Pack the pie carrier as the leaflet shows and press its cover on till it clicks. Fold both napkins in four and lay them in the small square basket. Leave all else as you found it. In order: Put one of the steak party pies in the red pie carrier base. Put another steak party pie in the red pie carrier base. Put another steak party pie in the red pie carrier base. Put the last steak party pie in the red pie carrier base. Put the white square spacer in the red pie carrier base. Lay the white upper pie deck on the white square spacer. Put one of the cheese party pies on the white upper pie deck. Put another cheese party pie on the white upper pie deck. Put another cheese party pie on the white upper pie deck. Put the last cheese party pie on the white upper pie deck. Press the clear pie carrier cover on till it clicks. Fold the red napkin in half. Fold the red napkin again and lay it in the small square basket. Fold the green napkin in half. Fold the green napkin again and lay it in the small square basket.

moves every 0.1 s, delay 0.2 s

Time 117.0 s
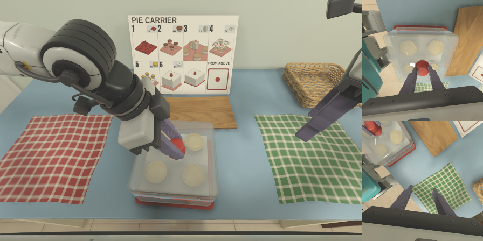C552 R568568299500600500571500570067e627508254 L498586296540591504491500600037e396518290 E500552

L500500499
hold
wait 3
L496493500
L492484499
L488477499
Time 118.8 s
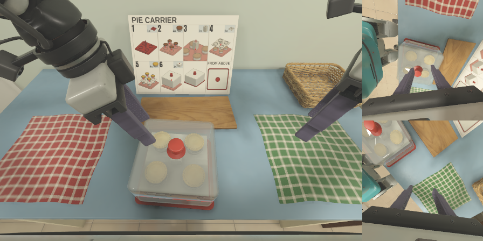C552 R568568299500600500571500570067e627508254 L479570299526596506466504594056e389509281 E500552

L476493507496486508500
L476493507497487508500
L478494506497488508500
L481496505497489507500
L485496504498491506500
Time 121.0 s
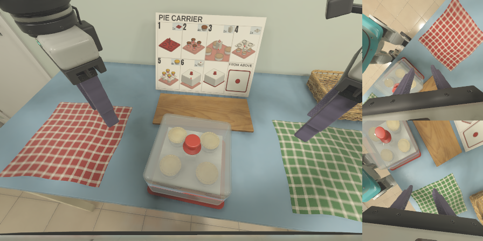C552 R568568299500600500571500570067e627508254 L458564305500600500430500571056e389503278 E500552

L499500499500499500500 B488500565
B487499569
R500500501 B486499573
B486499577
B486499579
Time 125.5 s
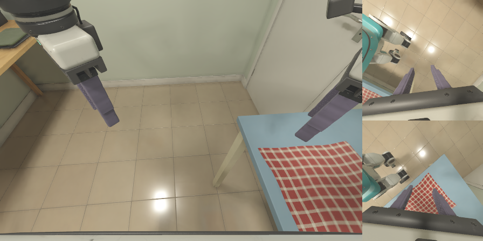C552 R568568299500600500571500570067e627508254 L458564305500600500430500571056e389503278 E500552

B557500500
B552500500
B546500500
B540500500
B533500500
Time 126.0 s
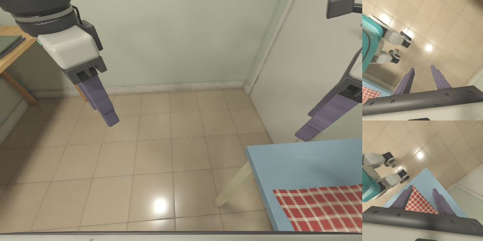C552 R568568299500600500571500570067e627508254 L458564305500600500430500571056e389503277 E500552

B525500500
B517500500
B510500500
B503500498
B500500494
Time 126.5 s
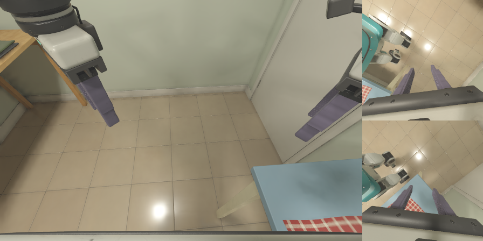C552 R568568299500600500571500570067e627508253 L458564305500600500430500571056e389503277 E500552

B501500488
B502500481
B503500473
B503500467
B503500461
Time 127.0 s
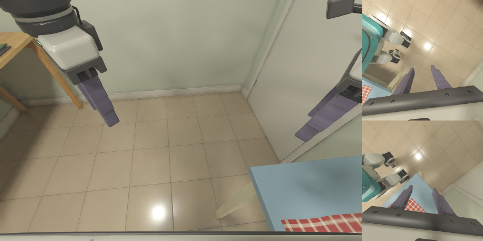C552 R568568299500600500571500570067e628508254 L458564305500600500430500571056e389503278 E500552

L501500500 B504500454
R501500499 B504500448
B505500443
B505500439
B505499434
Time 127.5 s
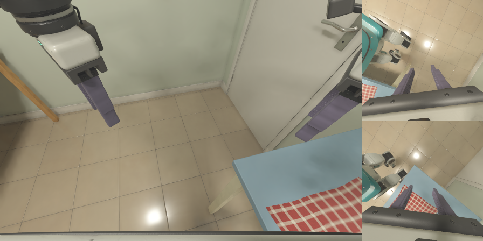C552 R568568299500600500571500570067e628508253 L459564305500600500430500571056e389503278 E500552

B505499430
R501500500500501500500 L501500500 B506500426
B506500423
B507500421
B507499419
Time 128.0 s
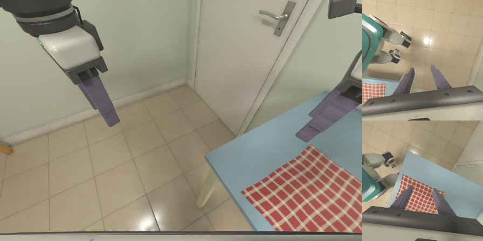C552 R568568299500600500571500570067e628508253 L459564305500600500430500571056e389503278 E500552

B507499417
B506499416
B506500416
B506500417
B507500418
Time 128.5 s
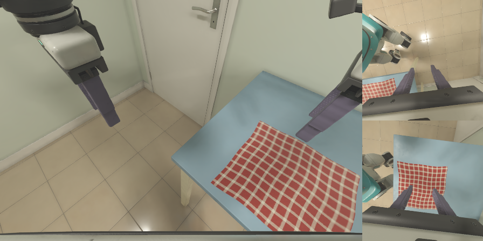C552 R569568299500600500572500570067e628508253 L459564305500600500430500571056e389503278 E500552

B507499420
B506499422
B506499424
B506500427
B505500431
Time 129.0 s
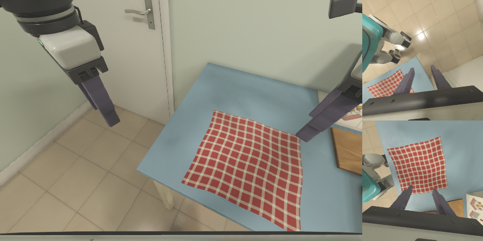C552 R569568299500600500572500570067e628508253 L459564305500600500430500571056e389503278 E500552

B505500436
B505500441
B504500446
R499500500 B504500451
B504500457
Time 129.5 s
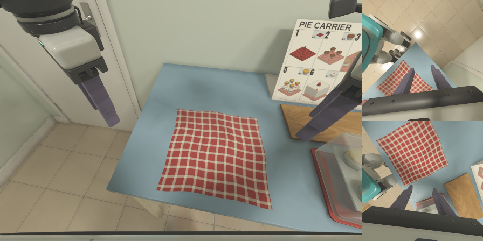C552 R569568299500600500572500570067e628508253 L459564305500600500430500571056e389503278 E500552

B503500463
L499500500 B502500470
R500500500 B502500476
B501500483
R499500501 L499500500 B501500490
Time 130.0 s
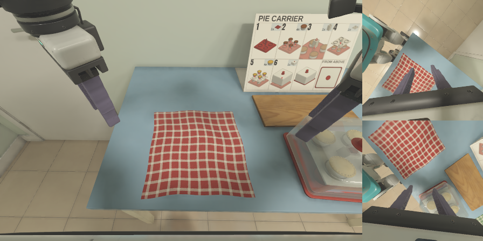C552 R568568299500600500572500570067e628508253 L459564305500600500430500571056e389503278 E500552

R499500500500499500500
hold
hold
hold
R493504498500502500500 L505504505500497500500
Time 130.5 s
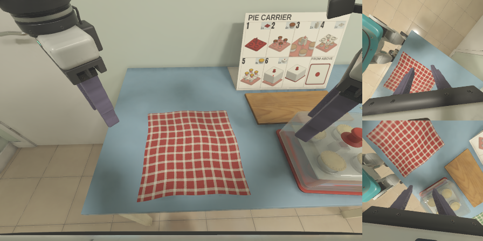C552 R568568299500600500571500570067e628508254 L458564305500600500430500571056e389503278 E500552

R486508496500505500497 L511508511500494500500
R479511493500508500500 L517513517500492500500
R474514492500510500500 L522516522500490500500
R468517490500512500500 L526519525500488500500
R464519489500513501500e480484521 L528521529501486500497
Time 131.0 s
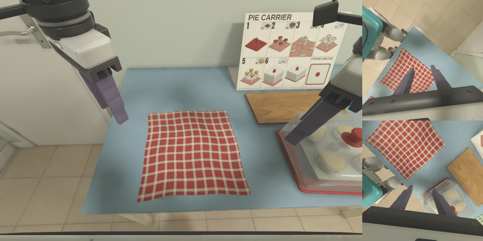C552 R563571298500600500576500565067e626506257 L463567310500600500425500566056e393503282 E500552

R462520488500513501496 L530522530501485500500
R461519488500514501493 L530522530501485499500
R461520487500514501500 L531522531501485499500
R461520487500514501497 L530522531501485499500
R461520488500514502500e460488526 L531522531501486500500
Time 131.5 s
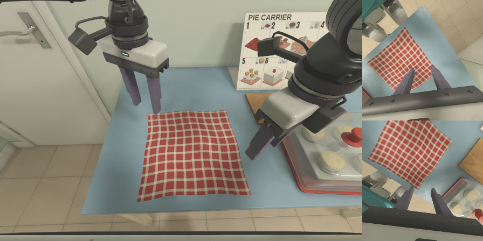C552 R543581292501600500589499545057e613498270 L478579325499600499410500544053e410506294 E500552

R460520488500515502500 L530522530501486500500
R461520488500515501500 L531522530501485499500
R462520489500514501496 L530522530501485499497
R469517491500513501500 L525520526501486500500
R478515494500511501500 L520518520502487500497
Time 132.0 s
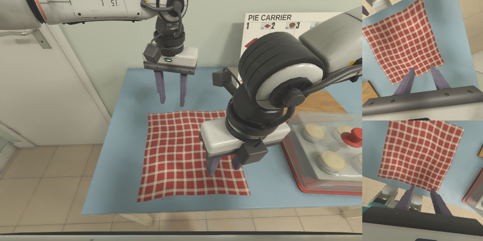C552 R522592285501600500598499519054e589492285 L495591341500600499402500518053e432515302 E500552

R484516496500507501500 L515517515502491500500
R487519496500503501500 L512518512501495499500
R491522498 L508522509
R494524499 L505525506
R497524499e485509507 L502526503
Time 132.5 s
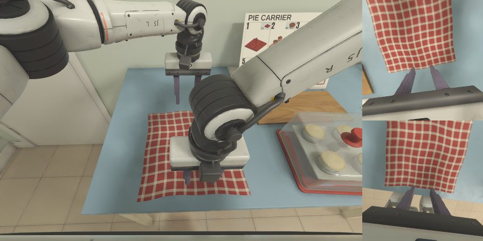C552 R510602281501600500600499503050e572494292 L505601351500600499400500498050e448524304 E500552

R499523500 L501525501
R500519500 L500520500
R500513500 L500515500
R500507500 L500508500
hold
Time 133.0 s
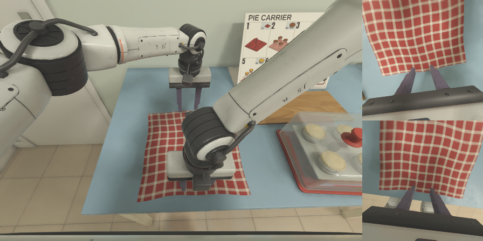C552 R509615281500600500600500503050e565499296 L506614353500600500400500498050e451532304 E500552

hold
L500500500
hold
R500502500 L500502500
R500504501 L500505500
R500505501 L500506500
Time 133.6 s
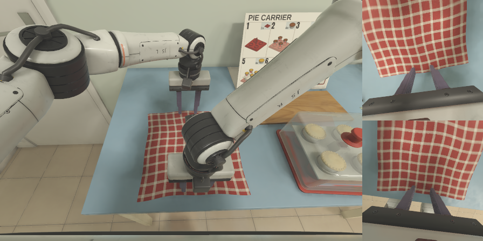C552 R509617281500600500600500503050e564500297 L506616353500600500400500498050e451533304 E500552

R500506500 L500505500
R500506500 L500505500
R500505500 L500505500
hold
hold
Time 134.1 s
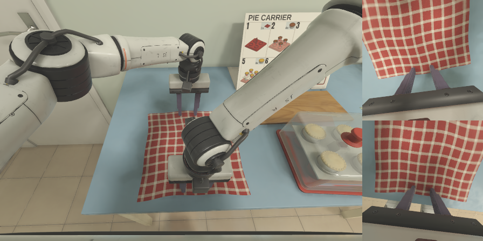C552 R509619281500600500600500503050e563502298 L506619353500600500400500498050e452534304 E500552

R501503500500500500493 L500503500500500500494
hold
hold
R500503500500500500504
hold
hold
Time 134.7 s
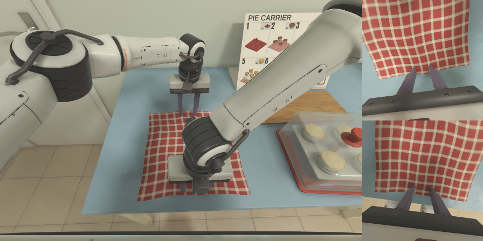C552 R509619281500600500600500503044e563502298 L506619353500600500400500498044e452534304 E500552

R501502500500500500496 L500502500500500500495
hold
R501502500500500500495
hold
hold
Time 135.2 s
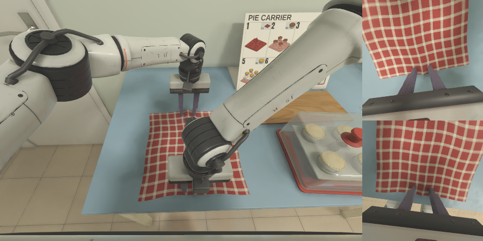C552 R509619281500600500600500503044e563502298 L506619353500600501400500498039e452534304 E500552

hold
R500502500500500500494 L500502500499500500495
hold
hold
hold
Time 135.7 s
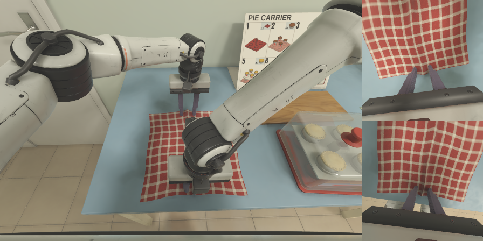C552 R509619281500600500600500503034e563502298 L506619353500600500400500498039e452534304 E500552

hold
hold
R500502500500500500495 L499502500500500500495
hold
hold
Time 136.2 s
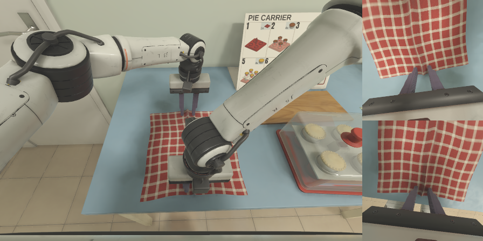C552 R509619281500600500600500503034e563502298 L506619353500600500400500498029e452534304 E500552

hold
R501502500
hold
R501502500500500500495 L500502500500500500494
hold
hold
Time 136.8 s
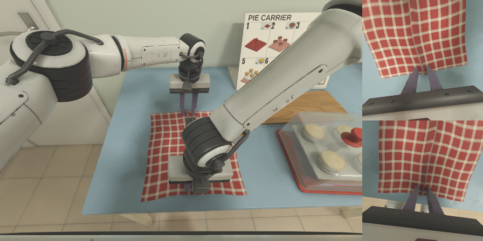C552 R509619281500600500600500503029e563502298 L506619353500600500400500498029e452534304 E500552

hold
hold
L499502500
R500502500499500500495 L499502500500500500495
hold
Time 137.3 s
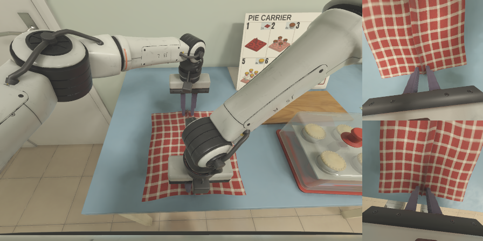C552 R509619281500600500600500503024e563502298 L506619353500600500400500498023e452534304 E500552

R501502500500500500494
hold
hold
hold
R500502500500500500495 L500502500499500500495
hold
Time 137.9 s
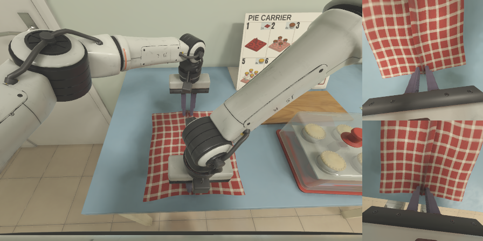C552 R509619281500600500600500503018e563502298 L506619353500600500400500498018e452534304 E500552

hold
hold
hold
hold
R500502500500500500493 L500502500500500500493
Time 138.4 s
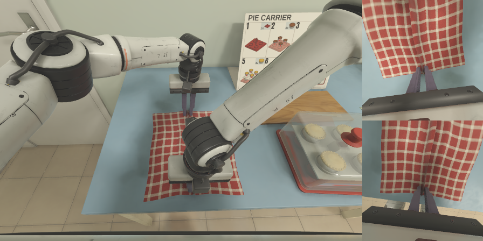C552 R509619281500600500600500503014e563502298 L506619353500600500400500498014e452534304 E500552

R500502500500500500493 L500502500500500500493
R500502500500500500493 L499502500500500500495
hold
R501502500500500500495
hold
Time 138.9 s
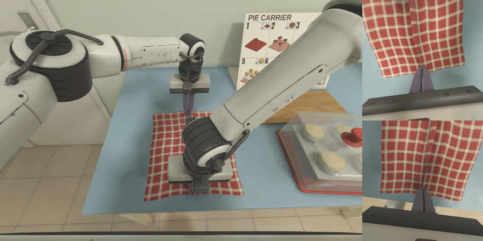C552 R509619281500600500600500503004e563502298 L506619353500600500400500498004e452534304 E500552

hold
hold
hold
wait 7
R501495501 L501495500500500500500
R502488501 L502488501501500499500
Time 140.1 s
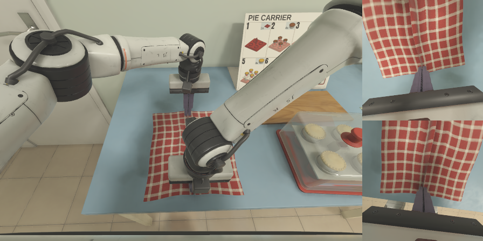C552 R509619281500600500600500503002e563502298 L506619353500600500400500498002e452534304 E500552

R503482501 L502482502502500498500
R503480501 L502480501502500498500
R503480502 L503479502502500498500
R504479503 L504480503502500498500
R506478503 L506478503503500498500
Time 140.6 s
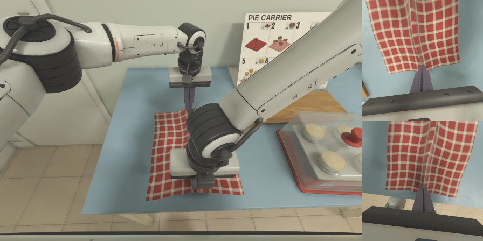C552 R510611282500600500600500503002e567498295 L507611353503600503400503498002e449530304 E500552

R507477503 L507477504504500497500
R507475504e517488488 L508474505504501496500e496482498
R508473506e518488487 L509472506504501496500e497482496
R509471506 L509471506505500496500
R509472506 L509472506505500497500
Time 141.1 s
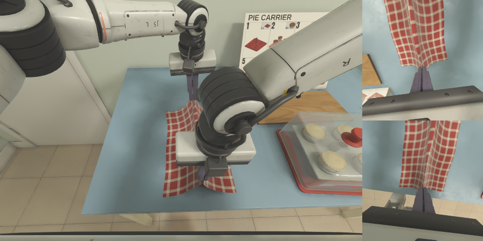C552 R514598284500600500600500503002e577492290 L511598356508599510400509499002e447522304 E500552

R508474505 L508473505504501497500
R507476504 L508476504504501497500
R506480504 L507480504504500497500
R505483503 L506483504503500497500
R504487503 L504487503502500498500
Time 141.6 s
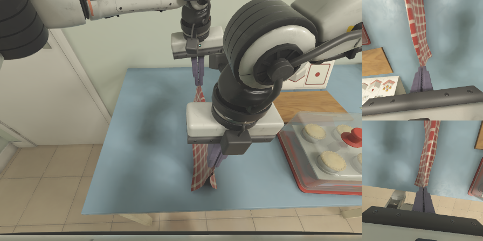C552 R518583286500600500600500503002e587488283 L516584358514597518401514501002e445515302 E500552

R503491502 L502490503502500499500
R502495501 L501494502
hold
hold
hold
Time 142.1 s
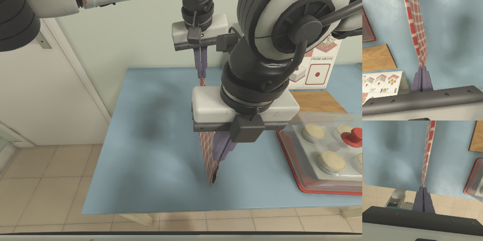C552 R520578287500600500600500503002e591487280 L517578360517596521401517501002e445512301 E500552

hold
hold
hold
hold
hold
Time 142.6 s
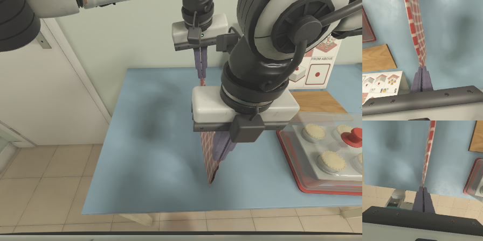C552 R520578287500600500600500503002e591487280 L517578360517596521401517501002e445512301 E500552

hold
hold
hold
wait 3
Re501504502
Re504515509
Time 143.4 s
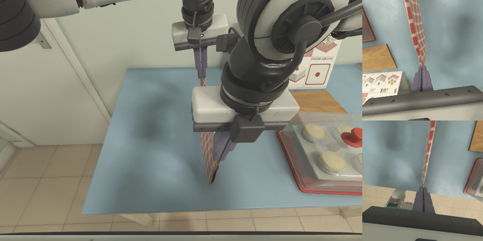C552 R520578287500600500600500503002e591487280 L517578360517596521401517501002e445512301 E500552

R500500500e507526516 L501500500
Re507530518
Re505531517
Re504531515
Re502532514
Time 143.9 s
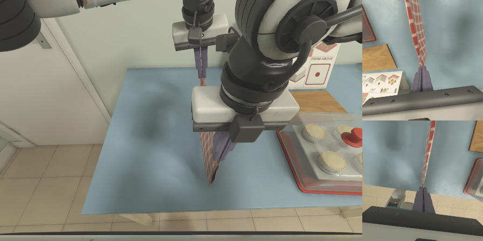C552 R519578287500600500600500503002e593496286 L517578359517596521401517501002e445512301 E500552

Re500531513
Re498533513
R499503500500500499500e495529512 L498502500
R497509500500500498500 L496509500
R494513500500500498500 L494513500
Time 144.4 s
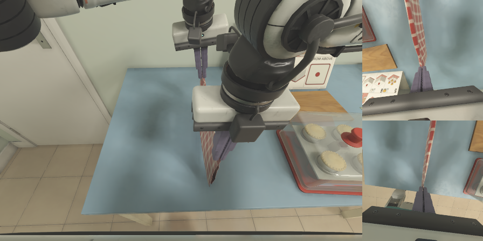C552 R519578287500600500600500503002e595514293 L517578359517596521401517501002e445512301 E500552

R492513499500500498500 L492513500
R490512499500500498500 L490512500
R487511500500500498500 L487512499499500500500
R484510500500500497500 L484511499498500500500
R483510499500500497500 L483510500498500500500
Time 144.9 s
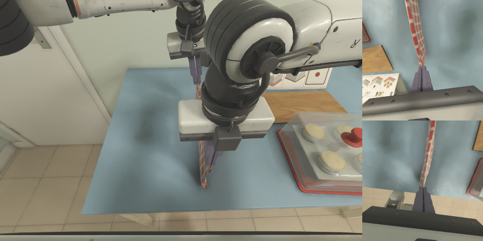C552 R515585287504600500600496503002e588519298 L513585359517596521401517501002e441514302 E500552

R482510499500500498500 L482510500498500499500
R482511499500500498500 L482511500498500499500
R482512499500500498500 L482512499498500500500
R482514499501500497500 L482514499498500500500
R482516500501500497500 L482516500497501499500
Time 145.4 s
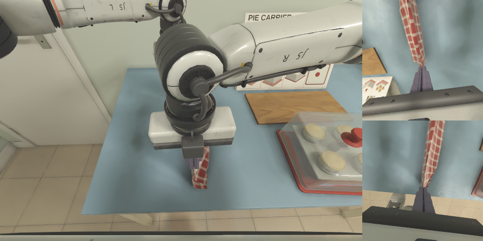C552 R506591287509600500600491503002e575520302 L504591359517597517402518500002e433516303 E500552

R481517500500500497500 L481517500497501498500
R481517500500500497500 L481517500498500498500
R481517499500500498500 L481517499498500499500
R482516499500500498500 L482517499498500499500
R484516500500500497500 L484516500498500498500
